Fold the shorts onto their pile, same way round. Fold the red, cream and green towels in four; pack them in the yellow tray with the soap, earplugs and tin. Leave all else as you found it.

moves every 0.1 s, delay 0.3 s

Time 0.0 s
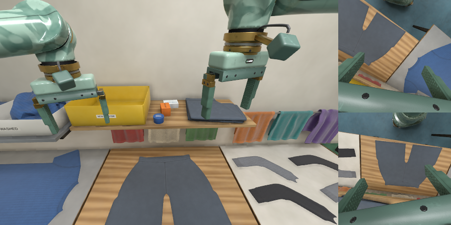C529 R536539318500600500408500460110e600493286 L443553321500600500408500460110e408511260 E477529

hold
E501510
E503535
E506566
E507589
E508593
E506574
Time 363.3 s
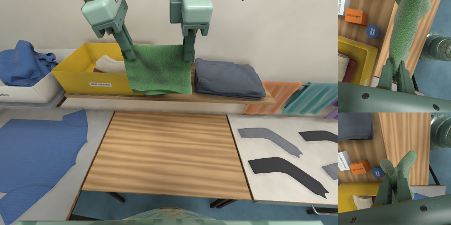C548 R514542334500598517503517402011e579504297 L478541334523596517503517402010e405507290 E500548

B513552506
B511546506
B510540505
B509533504
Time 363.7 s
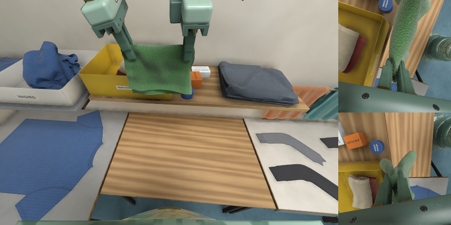C548 R514542334500598517503517402011e582504296 L478541334523596517503517401010e408507289 E500548

L502499499500499500500 B507525503
B504517502
L503499499 B502509501
hold
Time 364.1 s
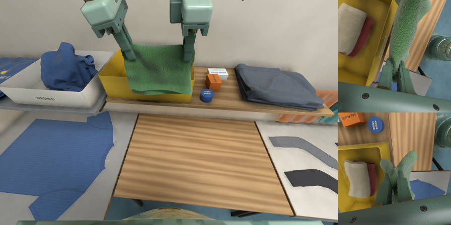C548 R514542334500598517503517402011e580504297 L478541334523596517503517401010e405507290 E500548

hold
hold
hold
hold
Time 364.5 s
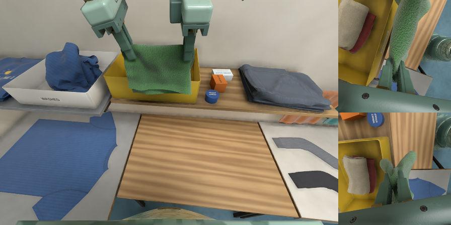C548 R514541334500598517503517402011e579504298 L478541334523596517503517401010e404507290 E500548

hold
hold
hold
hold
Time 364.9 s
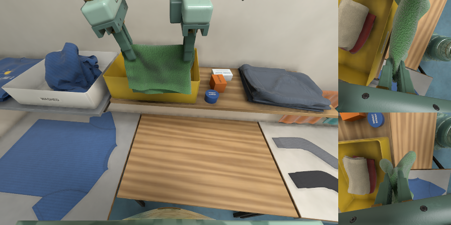C548 R514542334500598517503517402011e579504297 L478541334523596517503517401010e405507290 E500548

hold
hold
hold
hold
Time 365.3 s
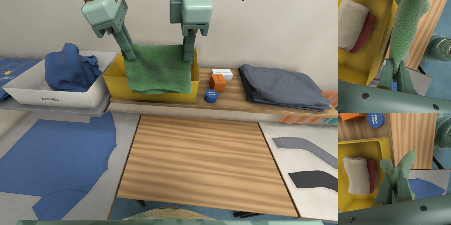C548 R514542334500598517503517402011e579504297 L478541334523596517503517401010e404507290 E500548

hold
R500498503502500500500 L500498504502500500500
R499495507503501500500 L499495509503501500500
R499492512505502500500 L499493515505501500500
R499491517506502500500 L499491520507502500500
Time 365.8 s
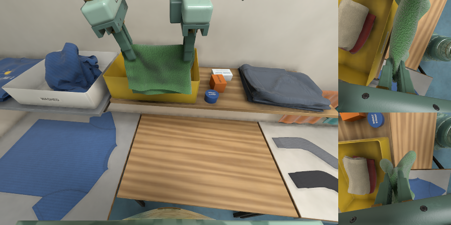C548 R514541334500598518503518402011e579504297 L478541334523596517503517402010e404507290 E500548

R499490521508502500500 L500490525508502499500
R498490524509503500500 L500490528509503499500
R498491525510503500500 L499491529510503500500
R498492526510503500500 L499492529510503500500
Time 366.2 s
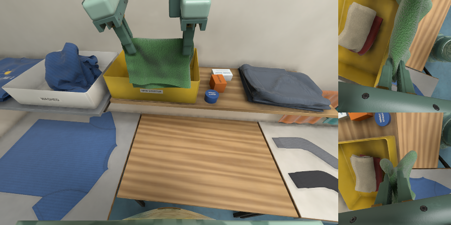C548 R514538340501597524500524403011e576502297 L477538341524594524501524403010e406506291 E500548

R499494526510503500500 L500494529510503499500
R499496528510503500500 L500496530510503499500
R498498529511502500500 L499497531511501499500
R498499530512501499500 L499499531512500499500
